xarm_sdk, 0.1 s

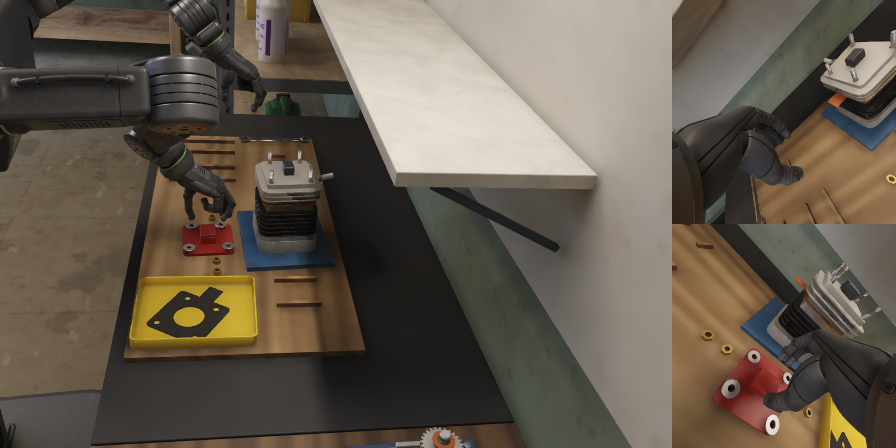R 422 4 74, 0 0 -100, 100 -1 0, 47, tips 13 10 104, 20 68 106, 6 69 105, -8 34 55, -18 33 50. L 504 188 224, 0 0 -100, -99 14 0, 40, tips 12 -13 105, 20 -65 105, 6 -65 105, -8 -34 55, -18 -33 50. Base. Camera 370 -1063 751, 24 81 -54, 97 -22 10
right.set_servo_cartesian([422.3, 4.3, 73.8, 180.0, 0.1, 89.3])
right.set_gripper_position(491)
right.move_thumb(12.6, 9.5, 104.5)
right.move_index(20.4, 68.3, 105.6)
right.move_middle(5.6, 69.0, 105.5)
right.move_ring(-8.2, 33.9, 55.5)
right.move_little(-18.3, 32.7, 49.9)
left.set_servo_cartesian([503.6, 188.2, 223.7, 179.9, -0.1, -98.0])
left.set_gripper_position(423)
left.move_thumb(12.4, -12.8, 104.8)
left.move_index(20.3, -65.5, 105.2)
left.move_middle(5.7, -65.5, 105.1)
left.move_ring(-8.4, -33.6, 55.4)
left.move_little(-17.9, -32.8, 50.0)
base.move(0.0, 0.0, 0.0)

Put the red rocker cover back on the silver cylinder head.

right.set_servo_cartesian([423.9, 2.2, 73.2, 180.0, 0.1, 89.3])
right.set_gripper_position(496)
right.move_thumb(12.8, 8.8, 104.4)
right.move_index(20.4, 68.8, 105.5)
right.move_ring(-8.2, 34.0, 55.6)
right.move_little(-18.0, 32.8, 49.2)
left.set_servo_cartesian([504.4, 186.4, 223.9, 179.9, -0.1, -98.0])
left.set_gripper_position(428)
left.move_index(20.3, -65.6, 104.8)
left.move_middle(5.6, -65.8, 104.7)
left.move_ring(-8.5, -33.6, 55.5)
left.move_little(-17.3, -32.7, 49.4)
base.move(0.0, -0.1, 0.0)
